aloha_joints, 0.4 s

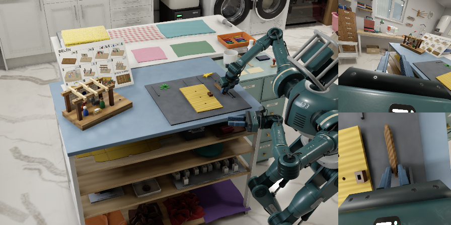R joints 17 120 -33 129 -100 69 111, 297 -506 32, 8 -41 -91, -98 -20 0, 19. L joints 84 28 -91 137 -7 -94 -92, 455 13 186, 97 -26 0, -26 -97 -1, 30. Torso joints 315. Base. Camera 1051 1420 1225, -18 -82 -55, -98 21 0
[1.458, 0.489, -1.582, 2.387, -0.121, -1.636, -1.612, 0.28, 0.289, 2.100, -0.572, 2.248, -1.742, 1.210, 1.941, 0.17, 0.315, 0.000, 0.000, 0.000]

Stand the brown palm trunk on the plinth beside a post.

[1.458, 0.489, -1.582, 2.387, -0.122, -1.636, -1.612, 0.28, 0.351, 2.161, -0.519, 2.234, -1.621, 1.262, 1.856, 0.00, 0.315, 0.000, 0.000, 0.000]
